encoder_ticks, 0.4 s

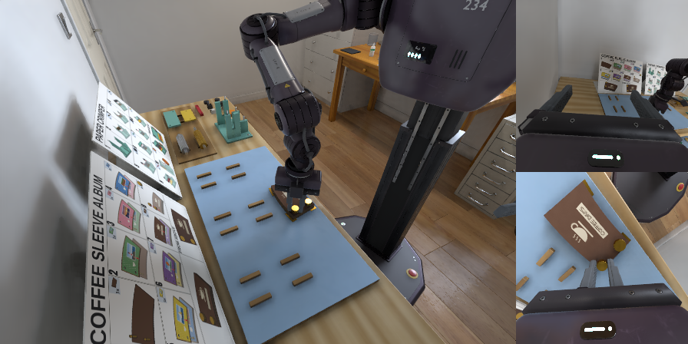R joints 79 30 -103 97 -73 -12 118, 435 -102 47, 0 0 -100, -62 79 0, 20. L joints -29 6 51 131 -68 13 -140, 402 295 271, 86 -51 -7, -49 -86 14, 110. Torso joints 775. Base. Camera 803 205 571, -47 -60 -64, -77 64 -3
2941,2386,878,3147,1223,1909,3392,20,1716,2113,2627,3541,1276,2192,452,110,775,0,0,2048

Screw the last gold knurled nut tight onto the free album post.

2946,2384,873,3143,1226,1917,3568,35,1717,2114,2627,3542,1276,2191,453,110,775,0,0,2048
